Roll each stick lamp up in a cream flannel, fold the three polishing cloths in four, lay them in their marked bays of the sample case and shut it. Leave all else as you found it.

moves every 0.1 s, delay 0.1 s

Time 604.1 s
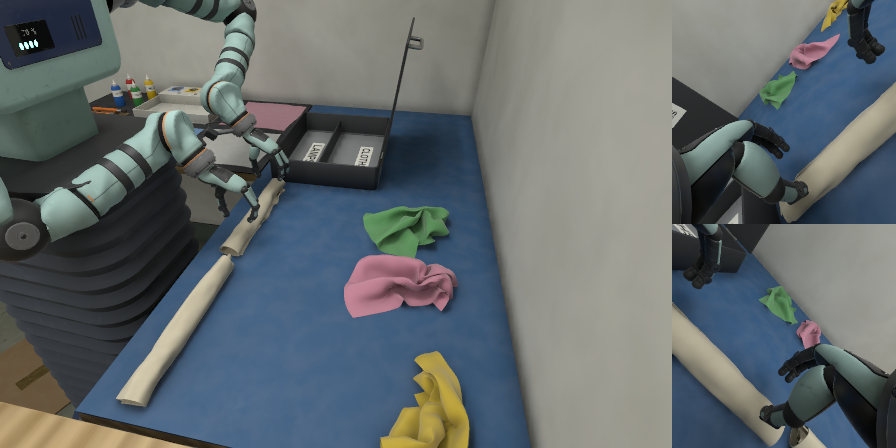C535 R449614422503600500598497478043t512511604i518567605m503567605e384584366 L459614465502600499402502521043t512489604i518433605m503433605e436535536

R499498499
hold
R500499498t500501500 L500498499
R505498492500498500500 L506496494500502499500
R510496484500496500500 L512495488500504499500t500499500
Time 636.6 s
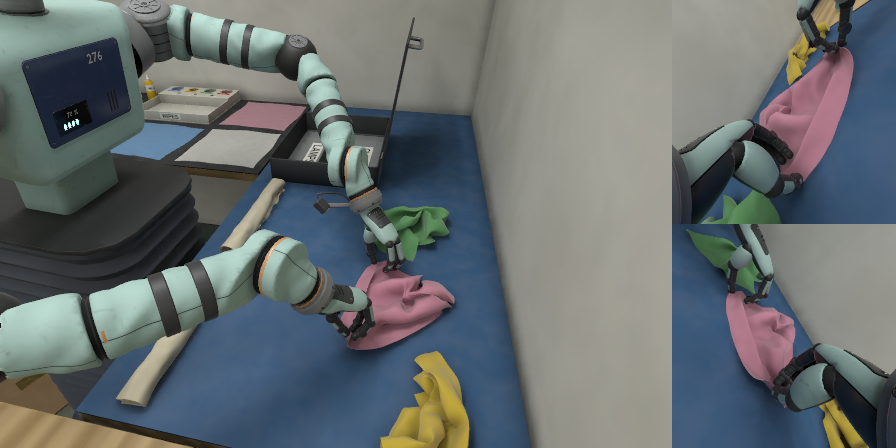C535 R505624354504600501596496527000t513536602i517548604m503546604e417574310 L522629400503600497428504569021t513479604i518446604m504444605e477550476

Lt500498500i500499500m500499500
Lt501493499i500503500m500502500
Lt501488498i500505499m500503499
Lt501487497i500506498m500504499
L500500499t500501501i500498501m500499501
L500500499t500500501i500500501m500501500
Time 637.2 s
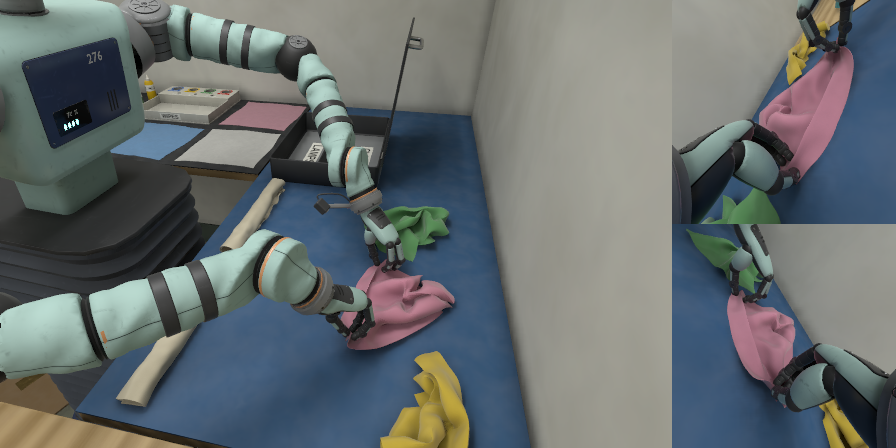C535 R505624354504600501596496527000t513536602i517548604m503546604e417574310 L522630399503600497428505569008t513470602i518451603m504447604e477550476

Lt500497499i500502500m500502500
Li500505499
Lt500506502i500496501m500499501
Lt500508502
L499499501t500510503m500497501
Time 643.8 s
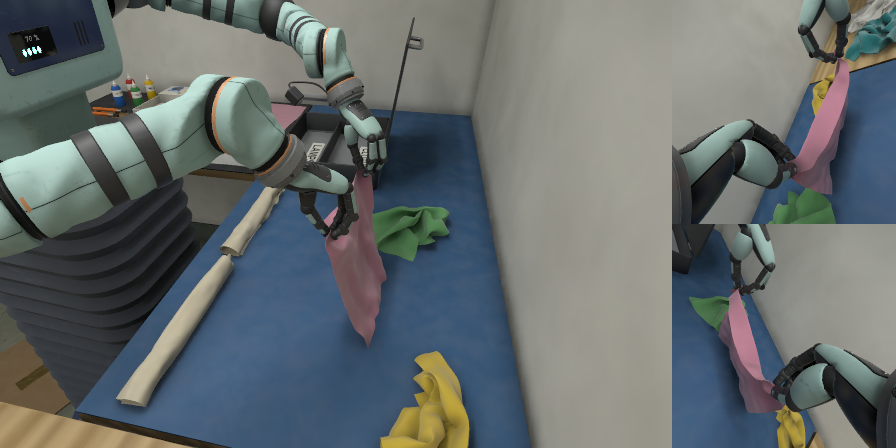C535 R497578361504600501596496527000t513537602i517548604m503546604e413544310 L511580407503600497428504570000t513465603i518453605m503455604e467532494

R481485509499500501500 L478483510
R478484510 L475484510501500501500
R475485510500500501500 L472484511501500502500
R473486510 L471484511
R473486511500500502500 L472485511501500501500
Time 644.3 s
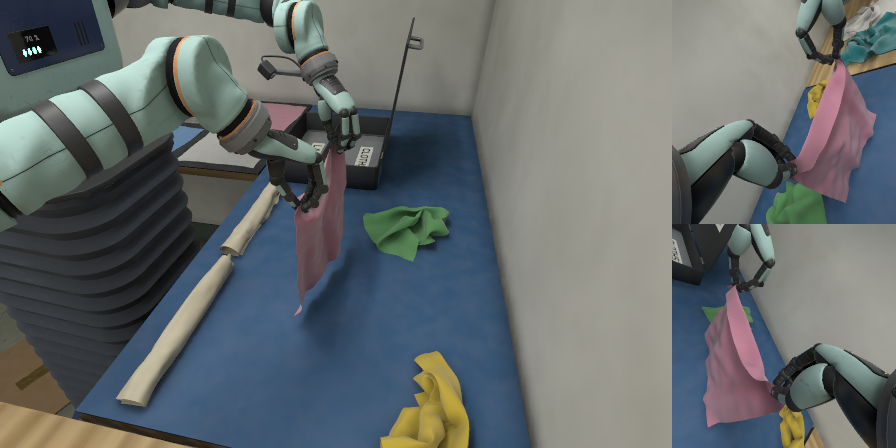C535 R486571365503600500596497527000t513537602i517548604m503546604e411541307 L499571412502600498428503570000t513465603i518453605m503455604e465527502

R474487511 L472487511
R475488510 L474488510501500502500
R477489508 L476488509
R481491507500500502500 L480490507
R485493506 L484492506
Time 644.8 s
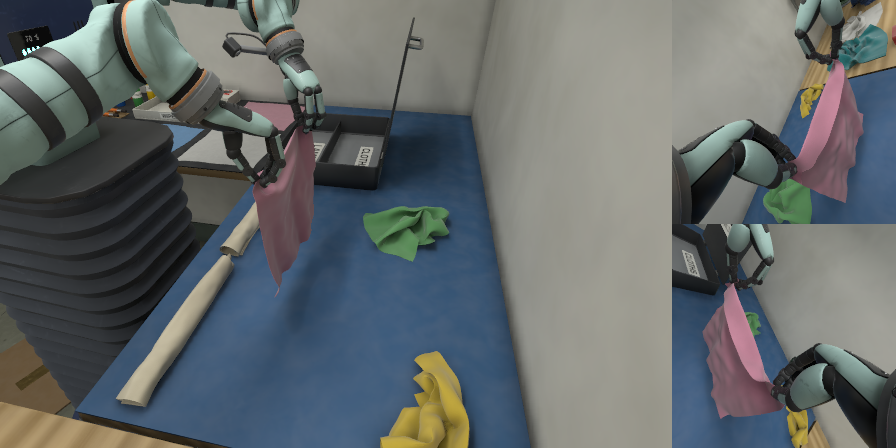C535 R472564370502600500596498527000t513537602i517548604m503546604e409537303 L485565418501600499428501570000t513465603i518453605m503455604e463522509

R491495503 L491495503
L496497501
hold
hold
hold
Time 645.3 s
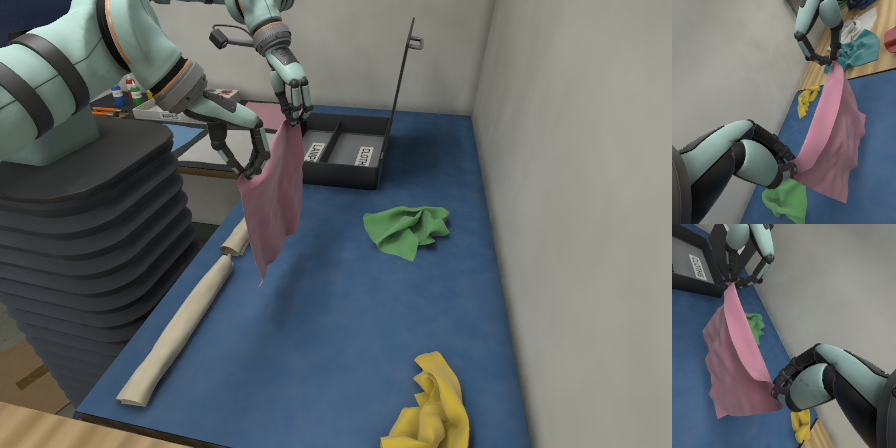C535 R468563372500600500596500527000t513537602i517548604m503546604e409535303 L480563419500600499428501570000t513465603i518453605m503455604e463520511

hold
hold
hold
hold
hold
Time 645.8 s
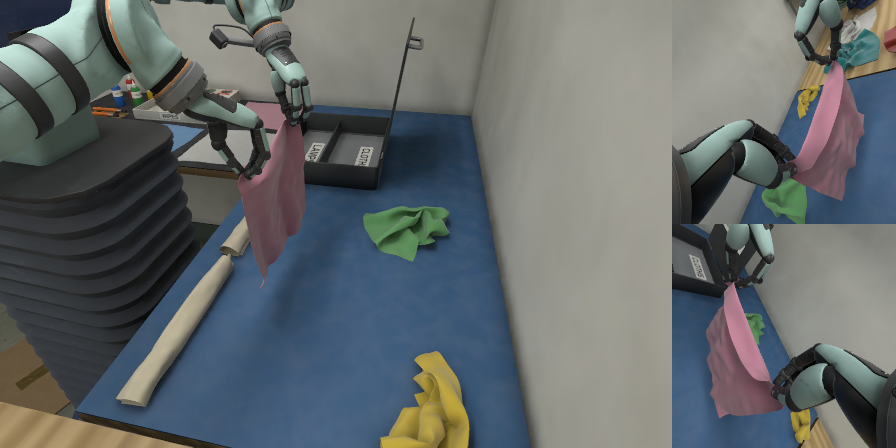C535 R468563372500600500596500527000t513537602i517548604m503546604e409535303 L480563419500600499428500570000t513465603i518453605m503455604e463520511

hold
hold
hold
hold
hold
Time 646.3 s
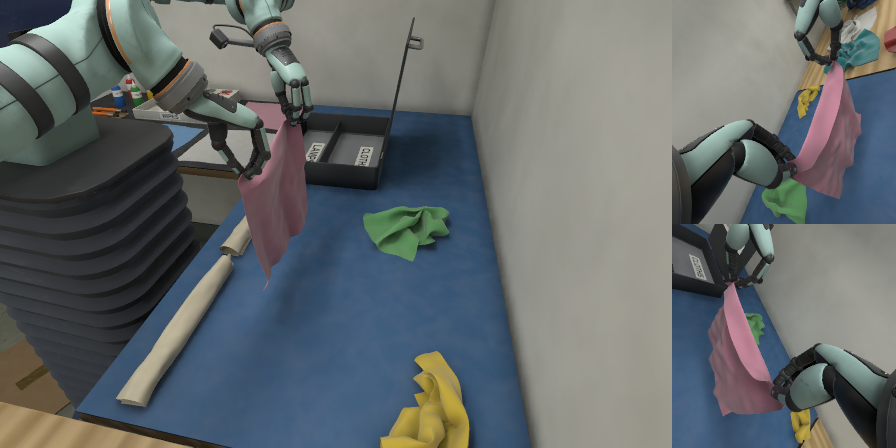C535 R469563372500600500596500527000t513537602i517548604m503546604e409535303 L480563419500600499428500570000t513465603i518453605m503455604e463520511

hold
hold
hold
hold
hold
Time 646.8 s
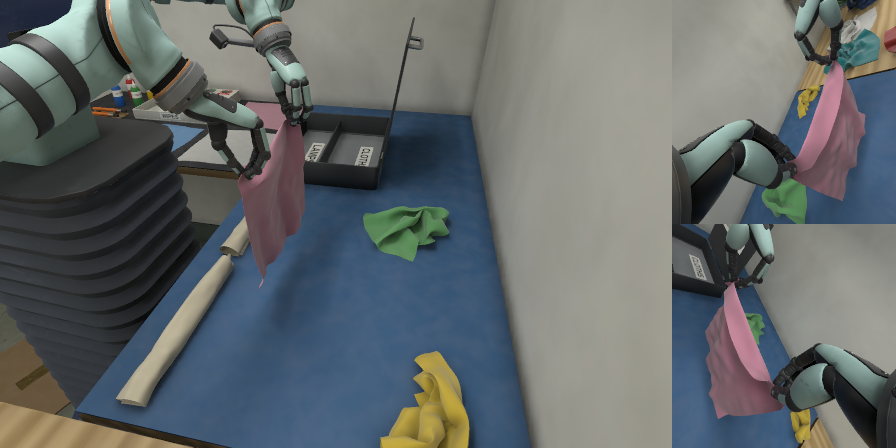C535 R469563372500600500596500527000t513537602i517548604m503546604e409535303 L480563419500600499428500570000t513465603i518453605m503455604e463520511

hold
hold
hold
hold
hold
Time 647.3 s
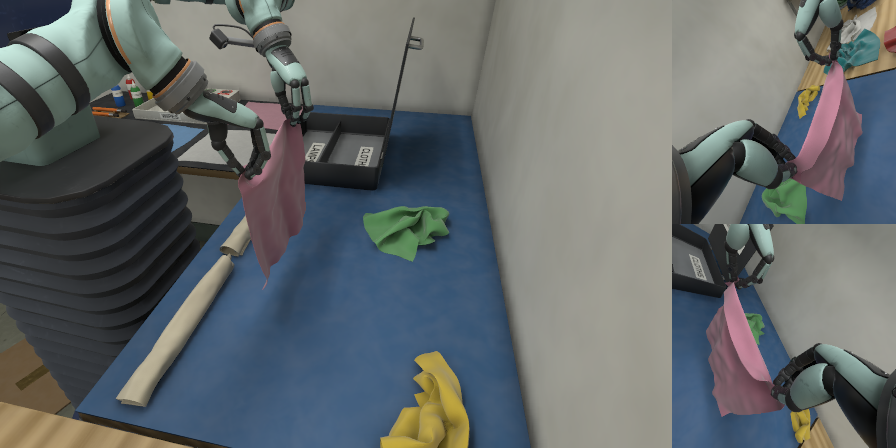C535 R469563372500600500596500527000t513537602i517548604m503546604e409535303 L480563419500600499428500570000t513465603i518453605m503455604e463520511

hold
hold
R498499501 L499499500
R495501501 L496502501
R492504502 L491505502
R489507503 L488507503
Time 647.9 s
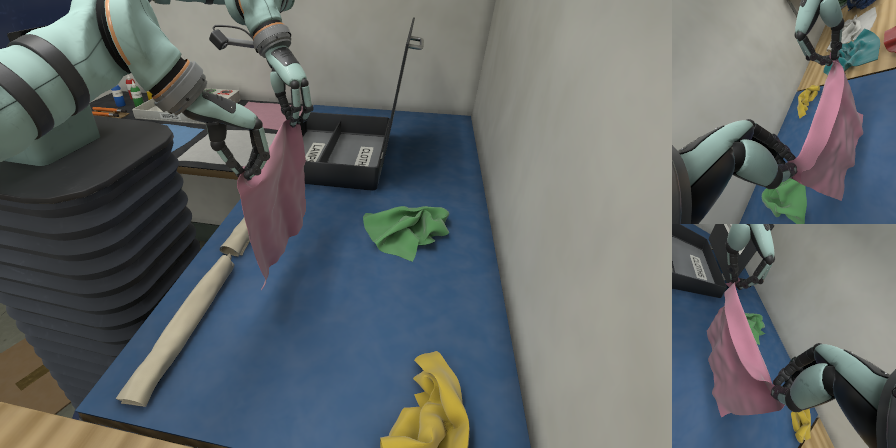C535 R468563372500600500596500527000t513537602i517548604m503546604e408535303 L480563419500600499428500570000t513465603i518453605m503455604e463521511

R486509503 L487508504501500500500
R486510503 L487510504
R487510503 L488511503
R490510503 L490510503
R494509502 L493510502
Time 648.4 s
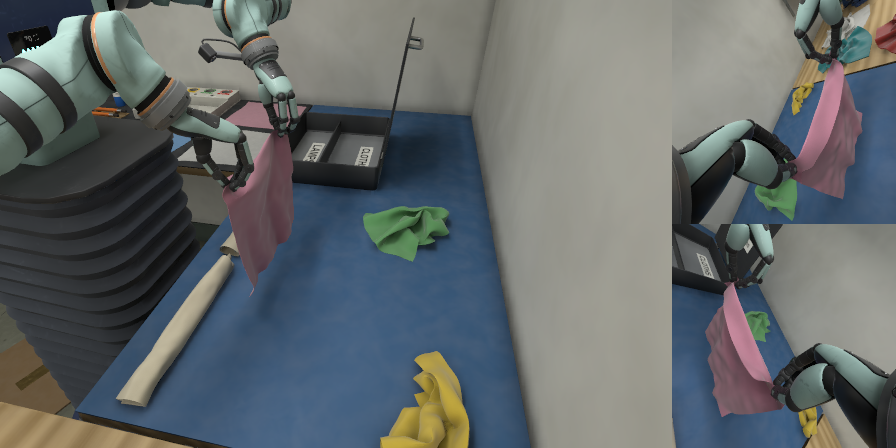C535 R461569373501600500596499527000t513537602i517548604m503546604e405539302 L474569421500600500428500569000t513465603i518453605m503455604e462524512

R497509501 L497509501
R500509500 L500509500
R502509499 L502509499
R504509499 L503509499
R504509499 L505509499
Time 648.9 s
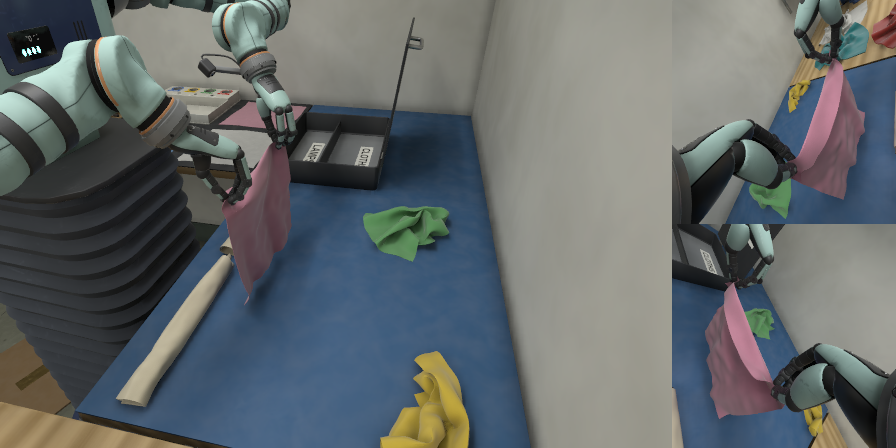C535 R461575374500600500596500527000t513537602i517548604m503546604e403543302 L473575421500600500428500569000t513465603i518453605m503455604e460529512

R505509498 L506509499
R506509498 L505509499
R506509498 L506509498
R507510499 L507510498
R509510498 L508510498
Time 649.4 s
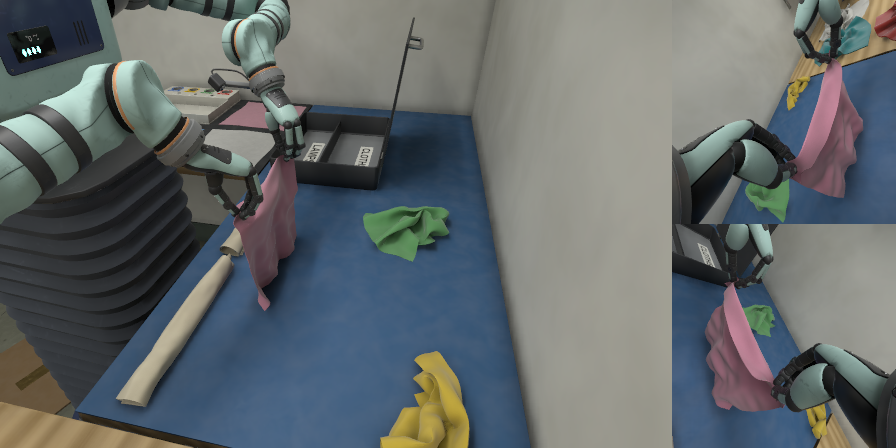C535 R464581373500600500596500527000t513537602i517548604m503546604e402546304 L477581421500600500428499570000t513465603i518453605m503455604e460532511

R510511497499500500500 L510510497500500500500
R511511497500500501500 L511511497
R512511497500500501500 L512512497501500500500
R513512497 L514512497
R514512497500500500500 L514511496500500501500
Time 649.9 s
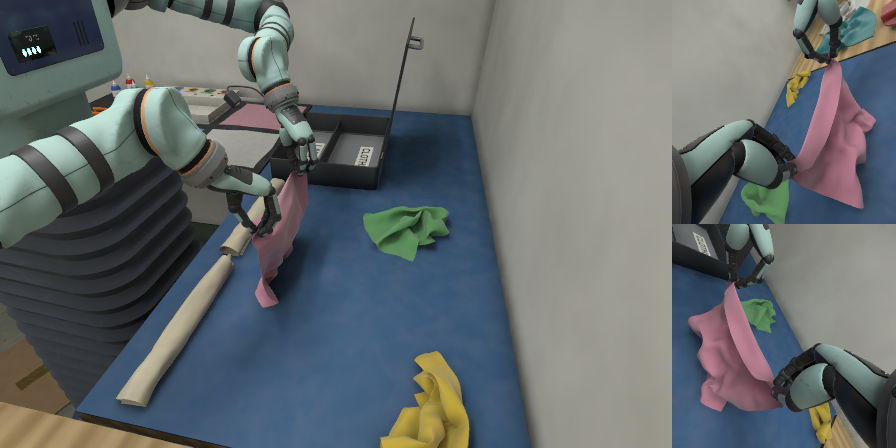C535 R471588371499600500596501527000t513537602i517548604m503546604e403549306 L483588419499600501428498570000t513465603i518453605m503455604e460536509

R514512496499500501500 L514512496500500501500e503502491
R513511496499500501500 L514512497501500500500
R513511497 L513511497501500500500
R513512497500500500500 L513511496
R513512497500500501500 L513512496501500501500
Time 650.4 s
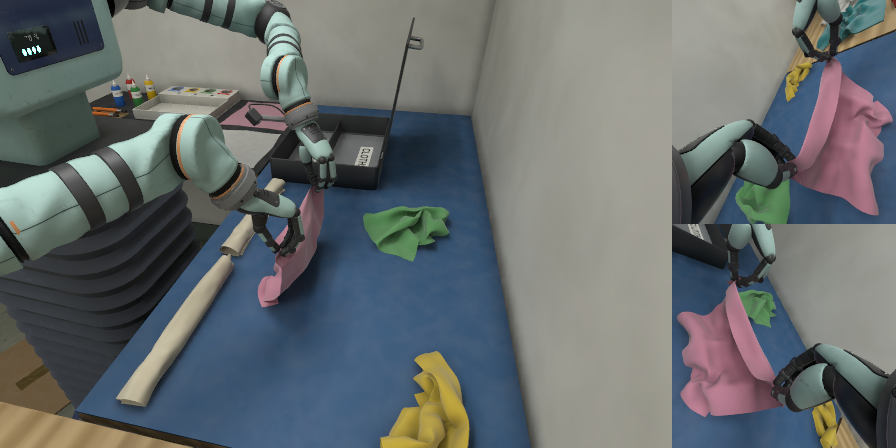C535 R479595369497600499596503527000t513537602i517548604m503546604e406551310 L491595417497600503428496570000t513465603i518453605m503455604e461538504

R514513496499500501500 L514513497
R515513496499500501500 L514513496501500500500
R514513496 L514513496501500501500
R514513497500500501500 L514513497
R513511497499500501500 L512512497501500500500
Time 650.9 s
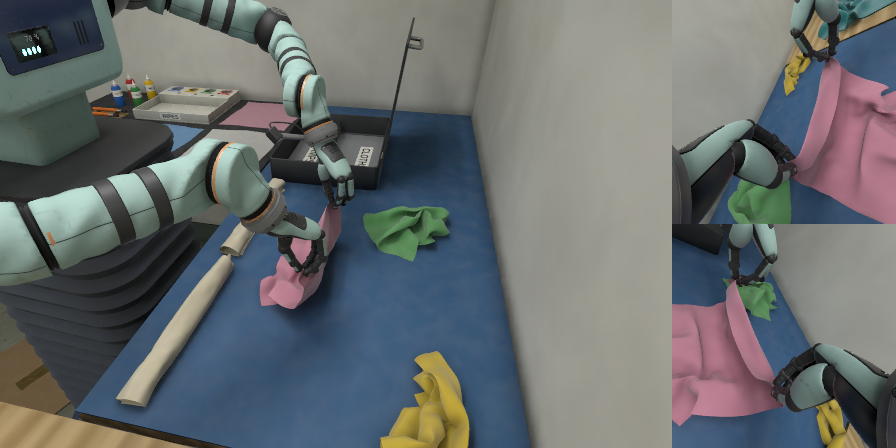C535 R487603367494600498596506527000t513537602i517548604m503546604e410552314 L500603415495600505429493570000t513465603i518453605m503455604e462541498

R511510497499500501500 L511510497501500500500
R509509497 L510508497
R507506499 L507506498500499500500
R503502499 L503502499
R500499500500500500500 L500499500500500500500
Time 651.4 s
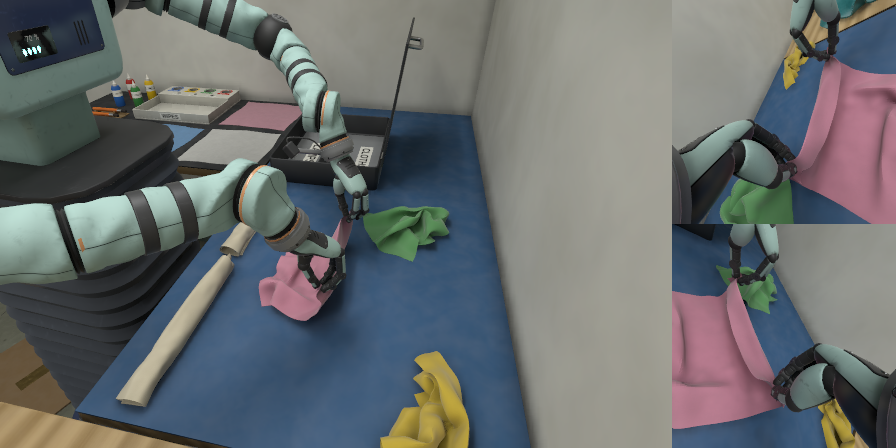C535 R494610365492600497596508527000t513537602i517548604m503546604e414553319 L506610413494600506428491569000t513465603i518453605m503455604e463543492

hold
hold
hold
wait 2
L500498500
hold
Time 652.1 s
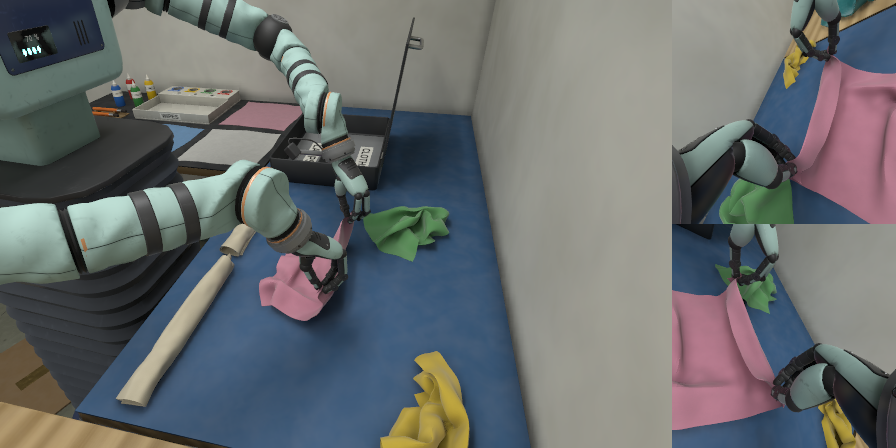C535 R494610365492600497596509527000t513537602i517548604m503546604e414553319 L506610413494600506428491569000t513465603i518453605m503455604e463543492

hold
hold
R503500499 L503500500
R507502498 L507502499
R510503497500501499500 L509503498499500499500
R511503496 L511503498
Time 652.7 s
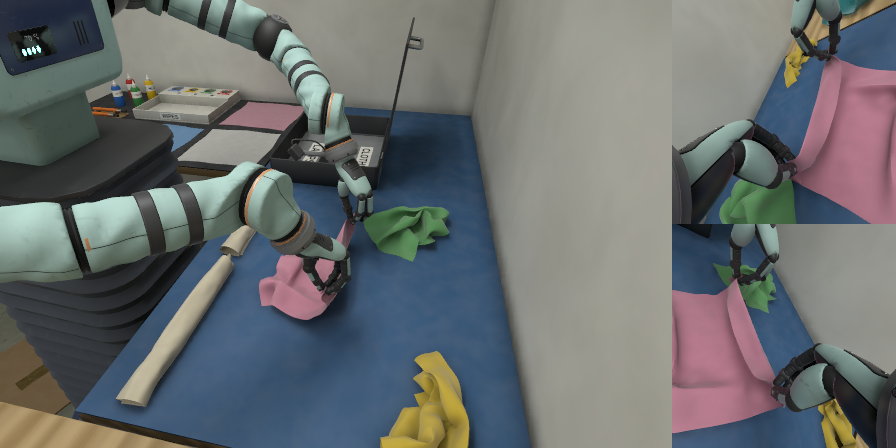C535 R496610365492600498596509528000t513537602i517548604m503546604e415553320 L508610413494600506428491569000t513465603i518453605m503455604e463543490

R512504496500500498500 L512504497499500499500
R513504496 L512504497
R512503496 L511503498499500498500
R511502496500500498500 L511502497
R511502496 L511502498499500498500
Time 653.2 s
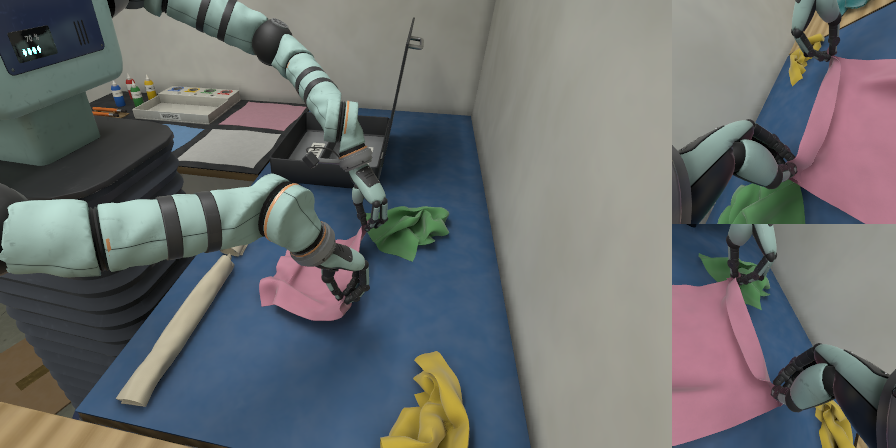C535 R503613363494600498596507527000t513537602i517548604m503546604e419553325 L515613411495600504428494570000t513465603i518453605m503455604e463544485

R511502497501500498500 L510502497499500498500
R510501498501500498500 L511502497499500498500
R510501497500500497500 L511501497499500498500
R510502497 L510501498498500498500
R509501497500500498500 L508501498
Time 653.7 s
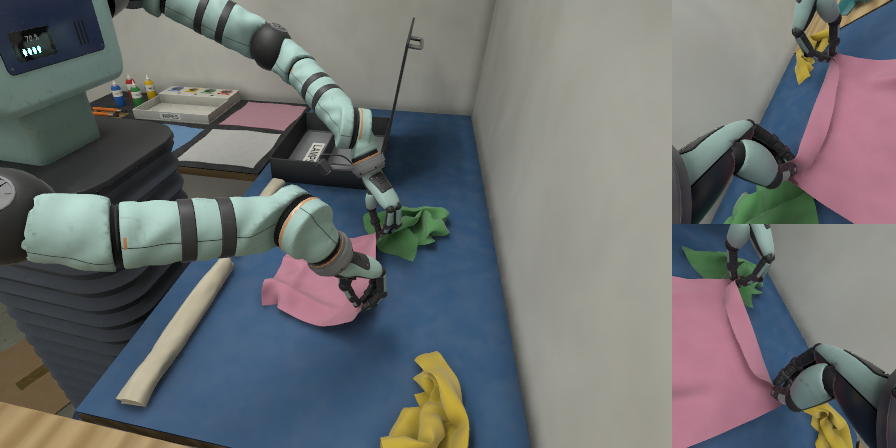C535 R510615361497600499596503527000t513537602i517548604m503546604e422552329 L522615409498600502428497570000t513465603i518453605m503455604e464545479

R507500499501500498500 L507501499499500499500
R505499499 L505500499
R502499499 L502499499
L500498500500499499500
hold
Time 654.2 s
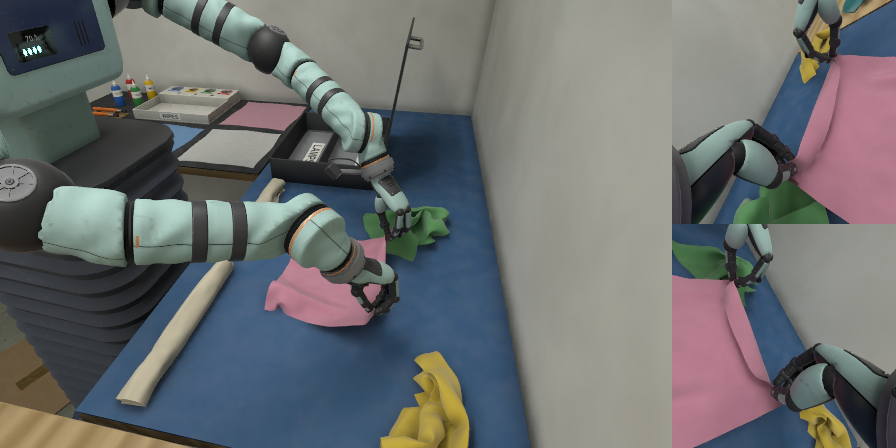C535 R514617360499600500596501527000t513537602i517548604m503546604e424552333 L526617408499600501429499570000t513465603i518453605m503455604e463546475

L498498501500500499500
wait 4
L498498500
hold
hold
R496495501 L495495501500500501500
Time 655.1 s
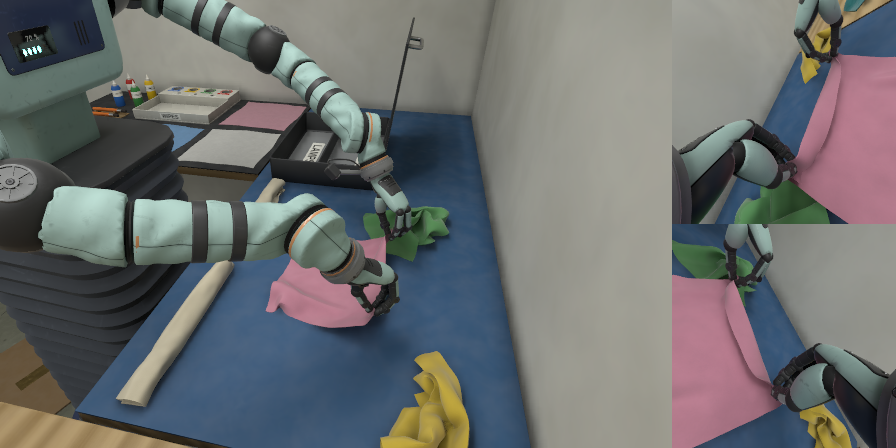C535 R514617360499600500596501527000t513537602i517548604m503546604e424552333 L526617408500600500428500569000t513465603i518453605m503455604e463546475

R492493503500500501500 L492493503500500502500
R490491504501500502500 L491492504500500503500
R489490504501500503500 L489491504500500503500
R488490504501500504500 L488490504501501504500
R487491504501500504500 L488490504501501504500
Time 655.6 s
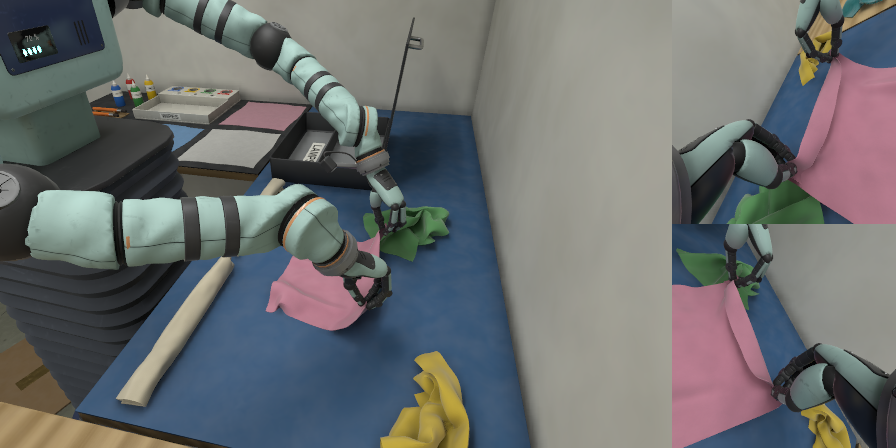C535 R510614361497600501596503527000t513537602i517548604m503546604e422552329 L523614410497600501428497569000t513465603i518453605m503455604e464545480

R487492505501500504500 L488492504501500504500
R487494505501500504500 L487494505501500505500
R487496504501500504500 L487495505501500505500
R486496505501500505500 L487496504501500505500
R486496505502500505500 L487496505501500505500e502495505
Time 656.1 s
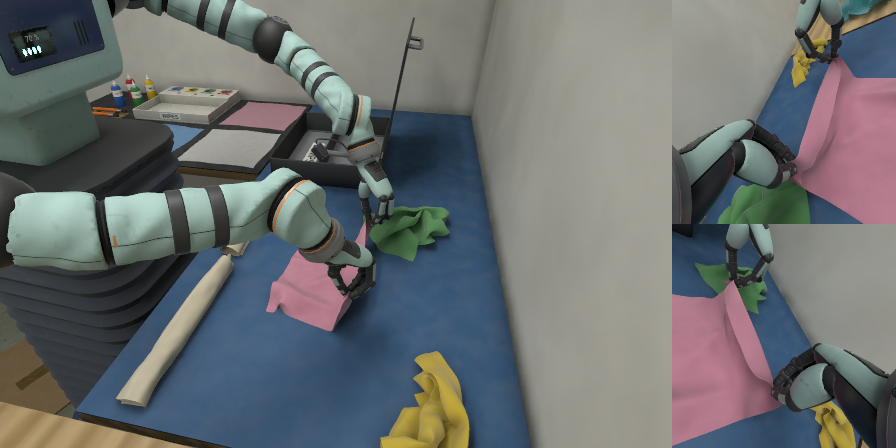C535 R504611363490599502596509527000t513537602i517548604m503546604e420551325 L516611412488599503429490570000t513465603i518453605m503455604e464543485

R487497504502500505500 L487497505502500505500
R486497505501500506500 L487498505502500506500
R486498505501500506500 L486497504501500506500
R486498504502500506500 L485498505501500506500
R485498504502500506500 L485499505502500506500
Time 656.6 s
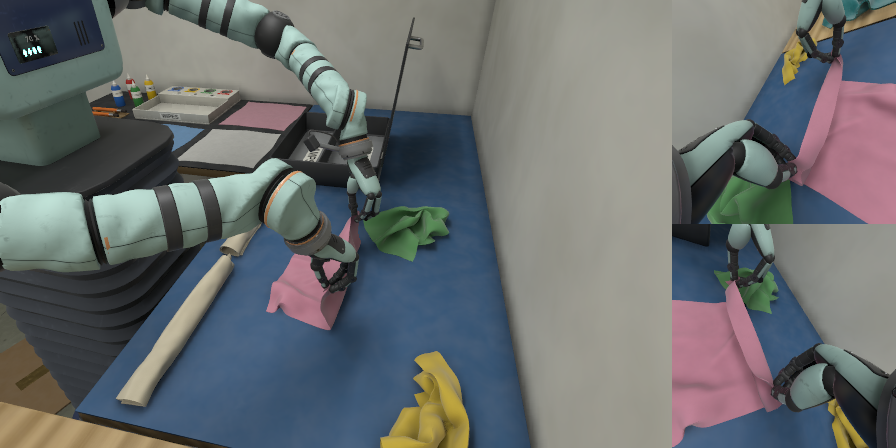C535 R496610366479598505594519527000t513537602i517548604m503546604e419551323 L509610414478598505430481569000t513465603i518453605m503455604e465541488

R485500505502500507500 L486500505502500507500
R485502505502500507500 L486501505502500507500
R485504505502500507500 L485504505502500507500
R485506504502500507500 L485506504502500507500
R486507504501500507500 L487507504501500507500
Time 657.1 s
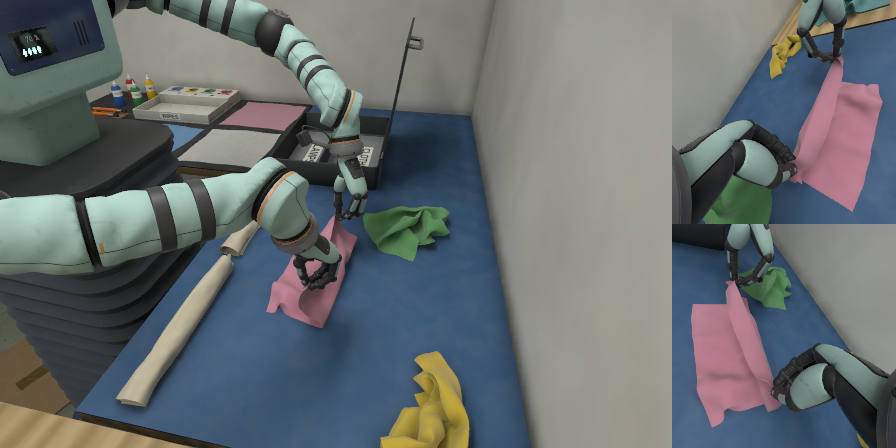C535 R488611369467594509591529528000t513537602i517548604m503546604e418552322 L501611417466594508433470568000t513465603i518453605m503455604e464541490

R488507504501500506500 L488507504501500506500
R489508503502500505500 L489508503502500505500
R490508503502500505500 L490508503502500505500
R491508502501500505500 L492508503501500505500
R492508502501500504500 L493508502501500504500
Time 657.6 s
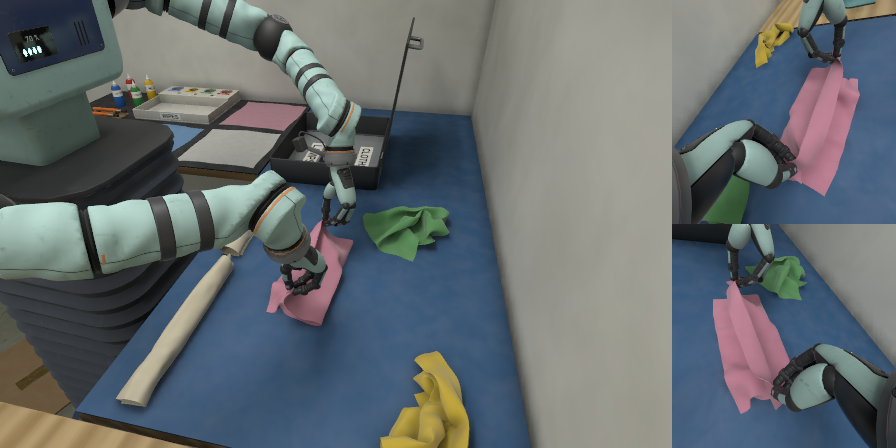C535 R481616371457590511588538529000t513537602i517548604m503546604e417554323 L495616419456589511437461567000t513465603i518453605m503455604e463543490

R493507502501499503500 L494507502501500503500
R494506502500500502500 L494505501
R496503501500500501500 L496502501500500501500
hold
hold
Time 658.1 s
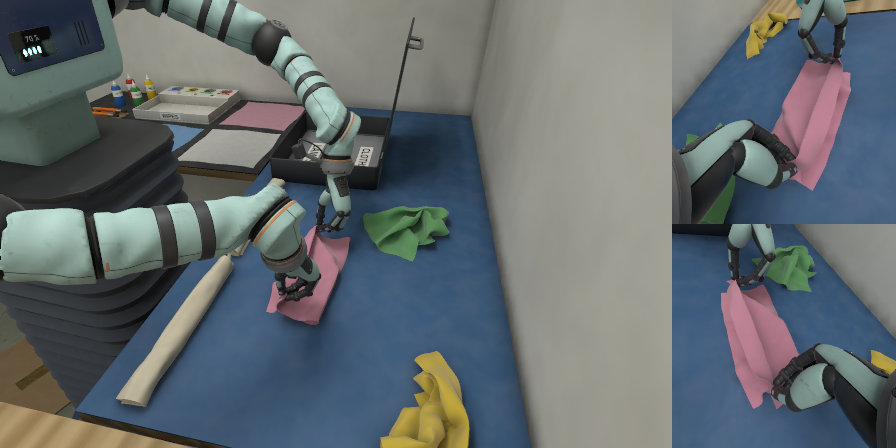C535 R478620371452587512585543530000t513537602i517548604m503546604e416555324 L492620420451587512439457567000t513465603i518453605m503455604e462545489

hold
hold
hold
L500499500
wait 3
R498500501 L498500501
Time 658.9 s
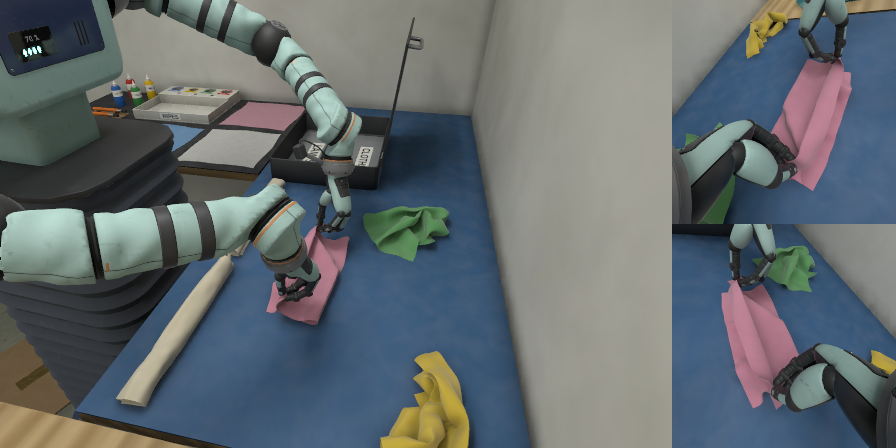C535 R478620371452587512585543530000t513537602i517548604m503546604e416555324 L492620420451586512439457567000t513465603i518453605m503455604e462545489

R497502501 L497502501
R496503502500500501500 L496503502
R496503502 L496503502
R496504501 L496504501
R496504501 L497504501501501499500
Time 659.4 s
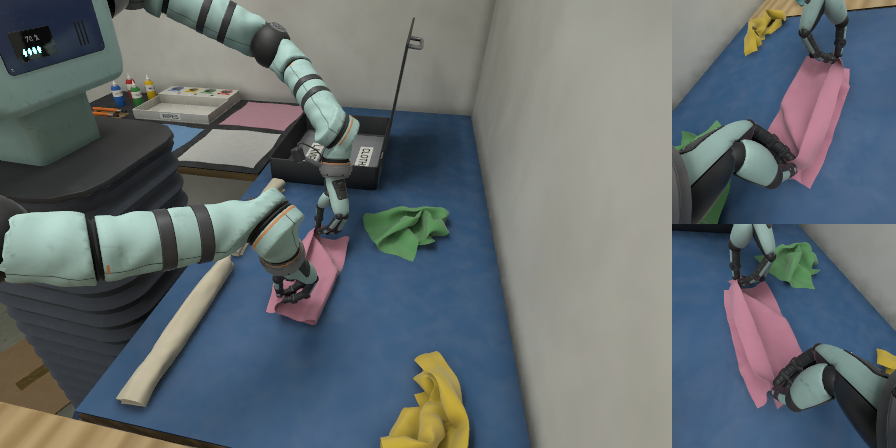C535 R477622372451586512585544530000t513537602i517548604m503546604e416556325 L491622421451586512439457567000t513465603i518453605m503455604e462546489

R497504501500500499500 L497503501
R497503501 L498503501500500498500
R497503501499500498500 L498503501499500498500
R497503501499500497500 L498503501499500497500
R498502501500500497500 L498502501499500497500
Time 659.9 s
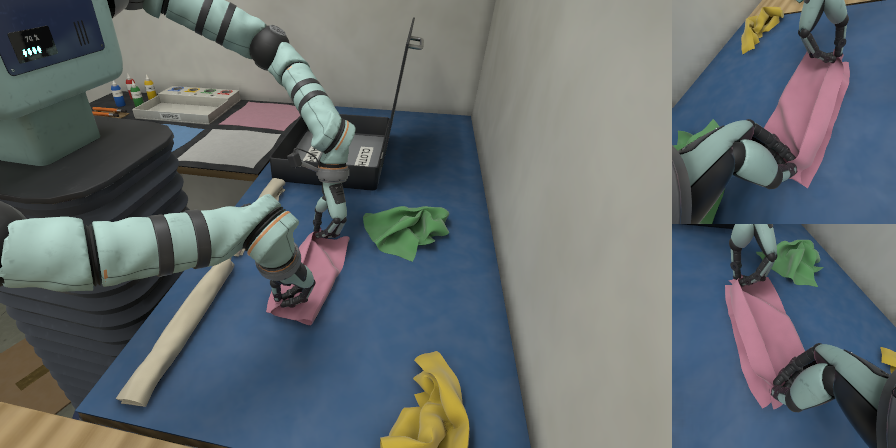C535 R476625372453588511586542530000t513537602i517548604m503546604e415558325 L490625421454588512439459567000t513465603i518453605m503455604e461548489

R498501500500500497500 L498501500499500498500
L498500500
R499499500
hold
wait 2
R498498500i500495499 L498498501
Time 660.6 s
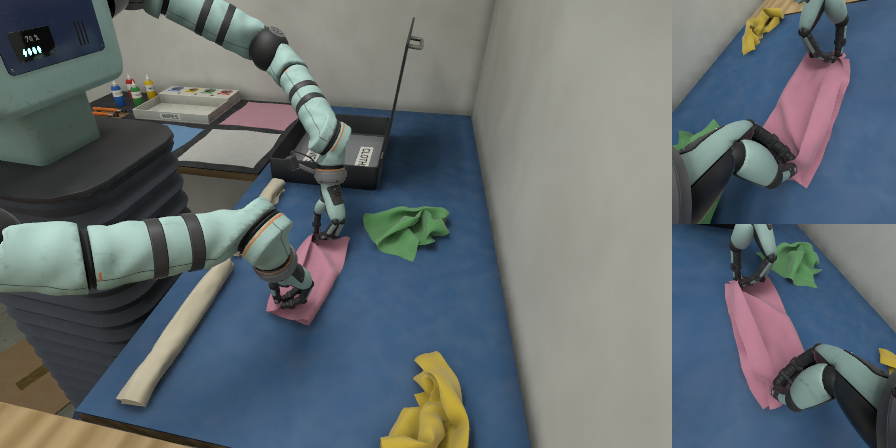C535 R476626372456589511587539530000t513537602i517548604m503546604e413559324 L490626421456589511438461568000t513465603i518453605m503455604e460549490

R497498500t500505498i500496499 Lt501497499i500503498m500499500
R496498499t500502499i500497499m501500500 L497498502t500504501i500498500m500496501
R496498499t500495501i500501500m500504501 L496498502t500508502i500496501m500494502
R496498500t499489502i500506501m500508501 L496498502t500512502i500492501m500492502
R496497500t499490502i500504501m500506501 L497497502t500507501i500495501m500496501
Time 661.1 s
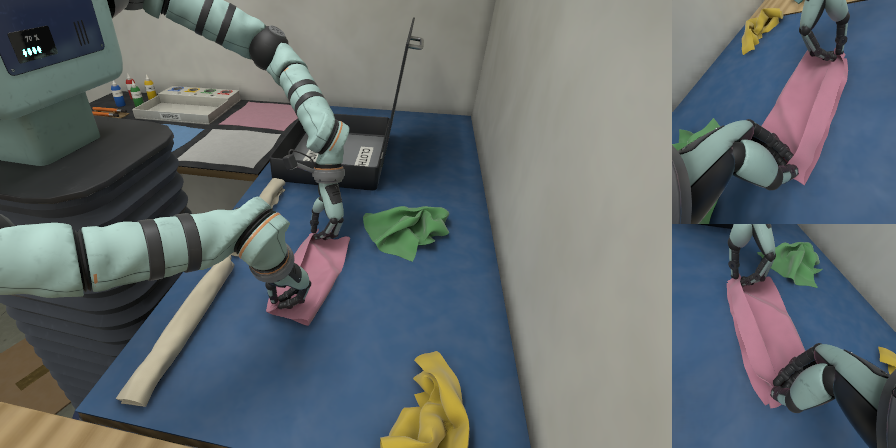C535 R475626372456589511587539530001t513535603i517548604m503548604e412559323 L489626422456589511438461568006t513469604i518451605m503451605e460548492

R496497499t499489502i500508501m500508501 L497497503t500508500i500493500m500494500
R496497499t500496500i500503500m500502500 L497497503t500502500i500499500m500498500
R497497499t500493500i500507500m500507500 L497497502t500506500i500494500m500493500
R498497499t500498500i500501500m500501500 L498496502t500502500i500498500m500498500
R498495499t500495500i500505500m500505500 L499495502t500505500i500495500m500495500
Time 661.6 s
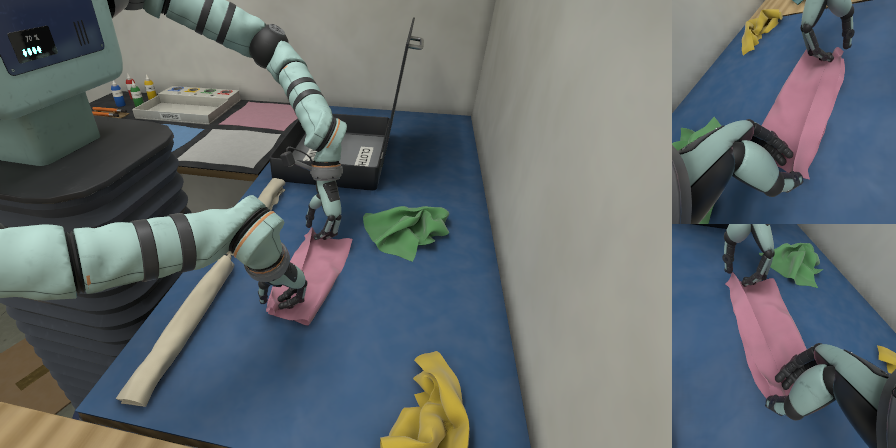C535 R473625372456589511587539530021t512523604i518557605m503557605e411559322 L488625423456589511438461568022t513478604i518443606m503443605e460548493

R498492499i500502500m500502500 L499493502t500502500i500499500m500499500
R499490498t500497500i500503500m500503500 L499491502t500503500i500497500m500497500
R499490498i500502500m500502500 L500489502
R498490497499500499500 L501489503500501498500
R497489495499499497500t501499500 L501489506499503497500t500501500
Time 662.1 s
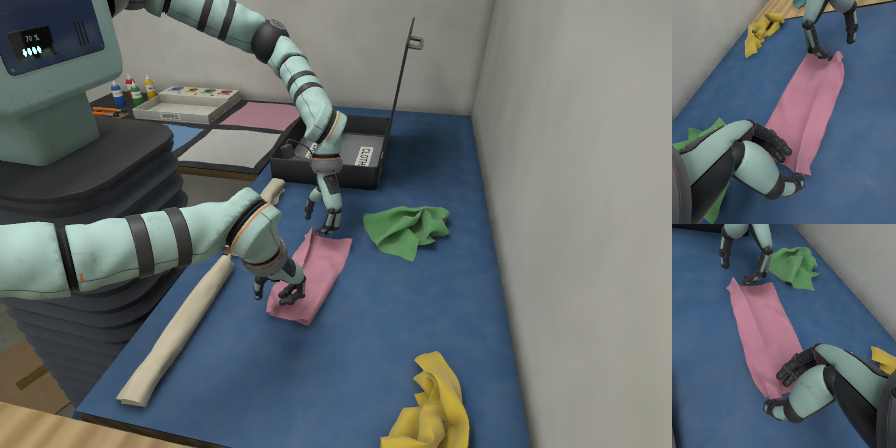C535 R473621371456589511587539530029t512519604i518560605m503560605e411557320 L488621424456589511438461568029t513481604i518439606m503440605e461546495

R497488494499497495500 L502488509498506495500
R496488492498496493500 L503488511497509493500
R496488490497496491500t500499500 L505488513496511491500
R496488488497496489500 L506487514496512490500t500501500
R495488488497495489500 L505488515496512489500
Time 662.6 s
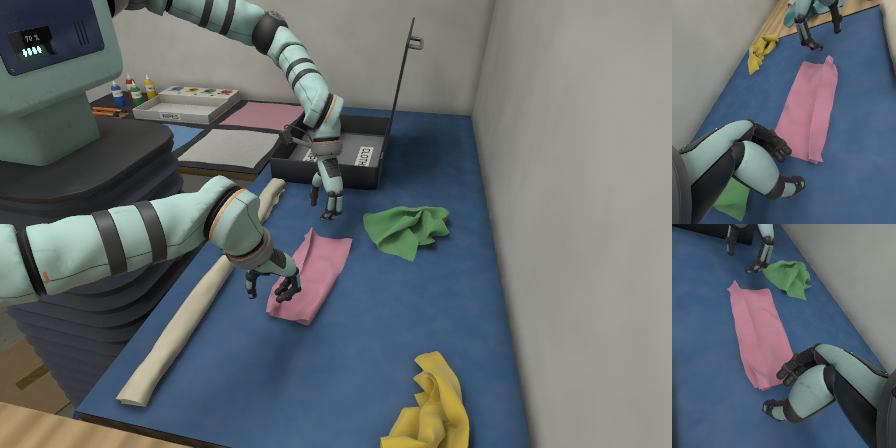C535 R472615366468595505590528534030t513518604i518561605m503561605e407555313 L491615430471595512445473579030t512482604i518439606m503439605e459543503

R495488488497494489500 L505489515496513489500
R495490489497495490500 L505490515496513490500
R496491490497496490500i500501500m500501500 L505490514496511491500i500499500m500499500
R497492492497496492500 L504492511497509492500e496493512
R497493494498497494500 L503494508498507494500
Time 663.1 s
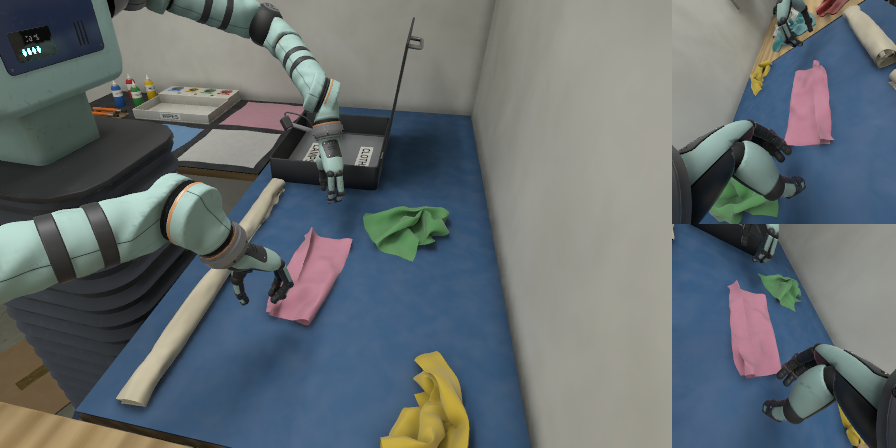C535 R471610359488599497590512541031t513518604i518561605m503561605e398553306 L495610438492599509460489591031t512483604i518439606m503439605e455540514

L502496505499504497500
R499498499500499499500
hold
hold
hold
L498498500
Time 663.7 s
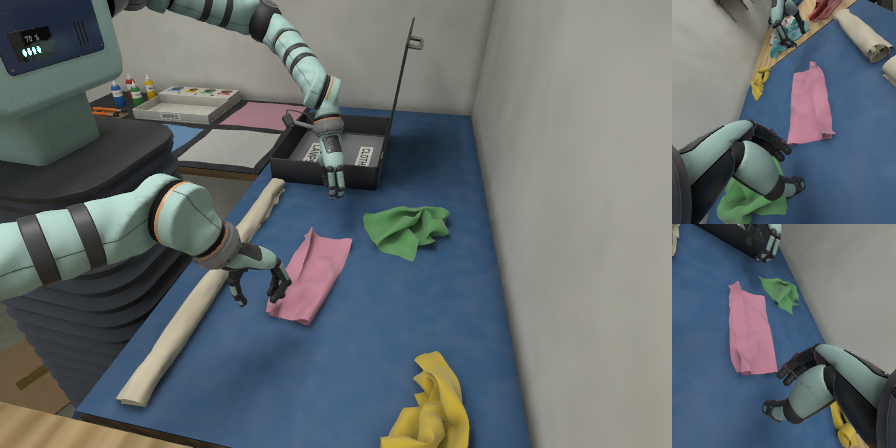C535 R470609358492600496590509543031t513518604i518562605m503562605e396553304 L496610439497600508464491593032t512483604i518438606m503438605e455538516

R498498498 L498499495499502499500t500503500i500498500m500498500
R496497495501501499500 L497500488499505499500
R494495492501502498500 L496501481499508500500t500505500i500496500m500496500
R492494490501502497500 L495502475498510500500
R492494489501502497500 L495502471497512499500t500504500i500496500m500496500
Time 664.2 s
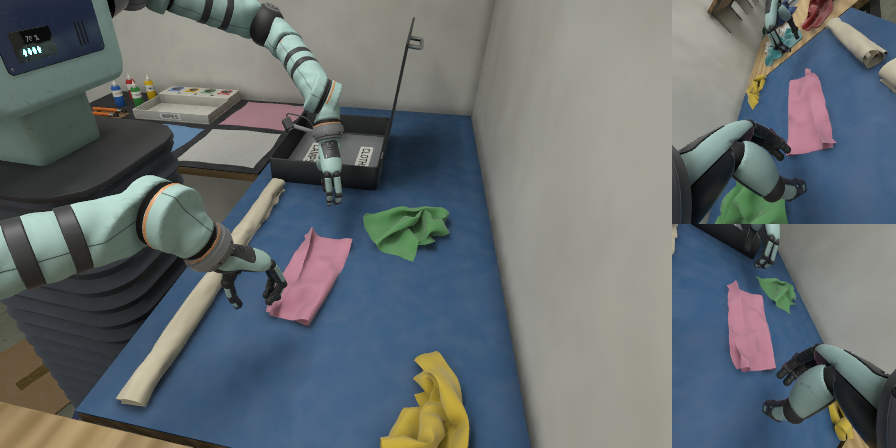C535 R469608356494600497591507542031t513518604i518562605m503562605e393552303 L495610433498600507473493596038t512486604i518435606m503435605e456540513

R492494487501503497500 L495502469497513499500t500503500i500497500m500497500
R492494488502503497500 L495503469497513499500t500504500i500496500m500496500
R491494488501503498500 L495503470497513499500t501504500i500496500m500496500
R492494490501502498500 L495503471497512500500t501504500i500496500m500496500
R493495491501502499500 L494504473498511500500t500504500i500496500m500496500
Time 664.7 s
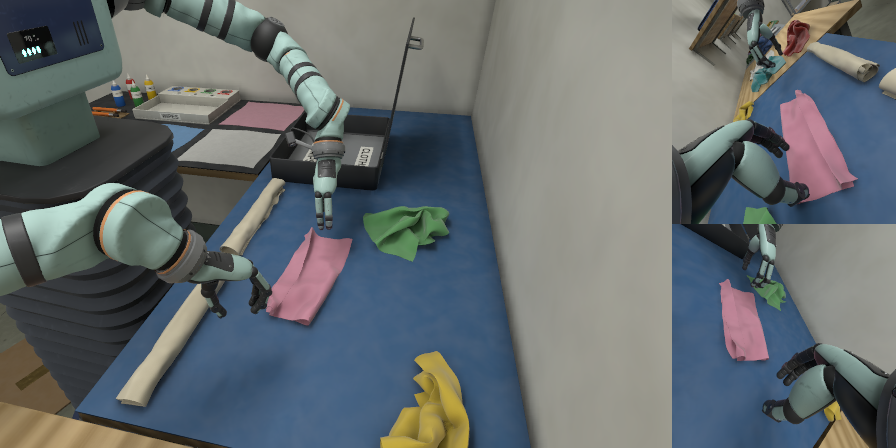C535 R465605349499600500593501537031t513518604i518562605m503562605e385550298 L493613416500600502497498600049t512491604i518430606m503430605e460545500

R494495493500502499500 L495505476498510499500t500504500i500497500m500496500
R495496494500502500500 L495505478498509499500
R496496494500502500500 L495506479499509500500i500498500
R496496495500502500500 L495508479499510500500
R496497496500502500500 L495509480499509500500t500502500i500498500m501498500
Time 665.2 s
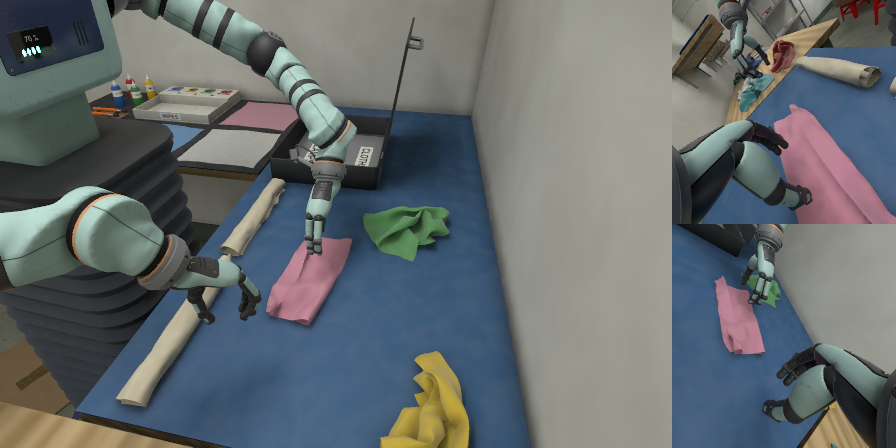C535 R462604345500600500594500533031t513518604i518562605m503562605e381548296 L491617402499600499517501599057t513495604i518426606m503426605e460550485

R496497496500502500500 L496508482499508500500
R496497496500502500500 L496508486499506500500t500502500i500498500
R496497496 L497508491499504499500m500499500
R496496497499501500500 L498508495
R496496498499502500500 L499507498t500501500
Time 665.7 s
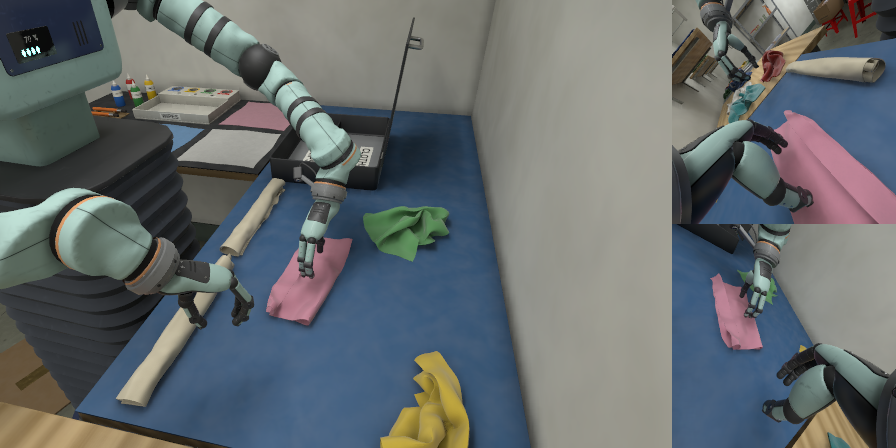C535 R461603342500600500595500530031t513518604i518562605m503562605e378546294 L489622394499600497529503596061t513497604i518424606m504424605e458554472

R497497498500502500500 L499507500500500500500
R498498497 L499506501
R498498498500501500500 L499505500
R497497499 L499504500
R498497499500501500500 L499503501
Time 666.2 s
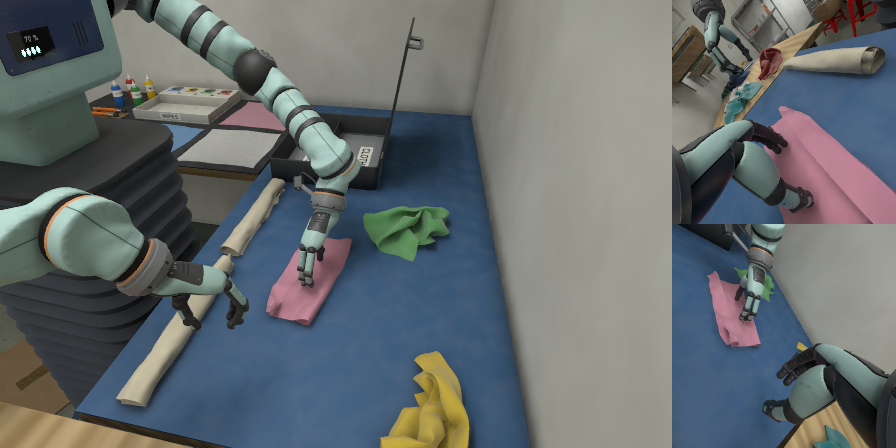C535 R459602340500600500596500528031t513518604i518562605m503562605e376545294 L489627393499600497529503596062t513498604i518424606m504424605e457556468

R499498500
hold
hold
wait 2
R500499502
L499498502
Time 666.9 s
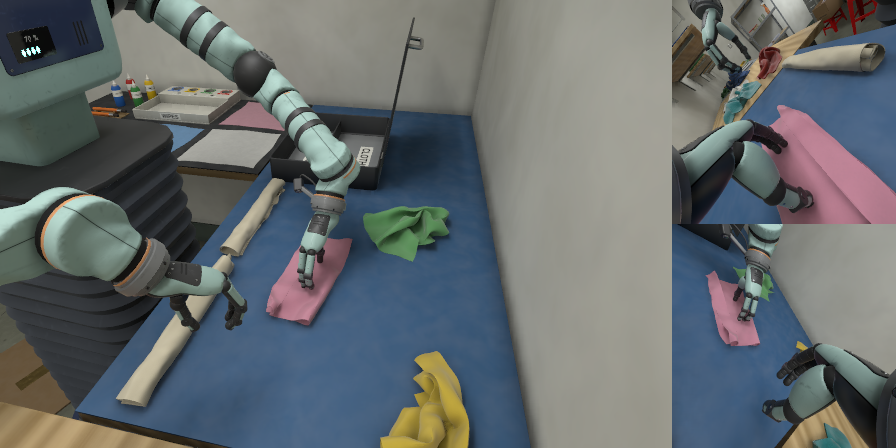C535 R459602340500600500596500527031t513518604i518562605m503562605e376545293 L489628393499600497529503596062t513498604i518424606m504424605e456556468

hold
R499498501
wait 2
L499499501
L499500501
L499501501
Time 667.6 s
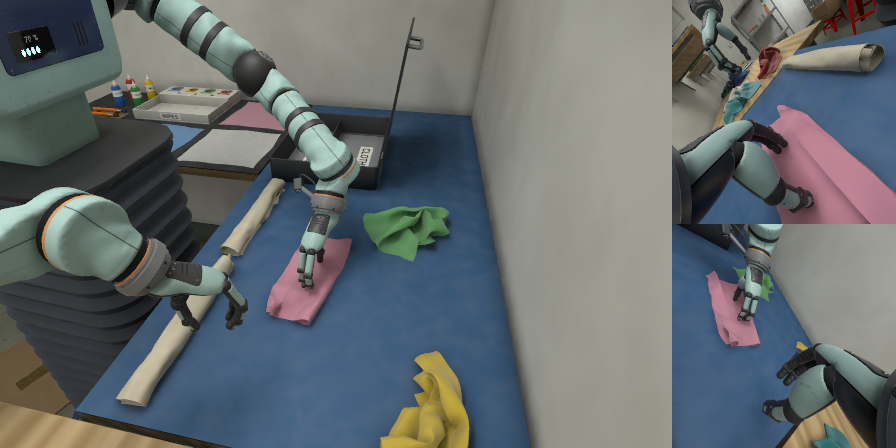C535 R459602340500600500596500527031t513518604i518562605m503562605e376545294 L489628393499600497529503596062t513498604i518424606m504424605e456556468

L499501501
L499501501
L499501501
L499501501
L499501501t500498500i500501500m500502500
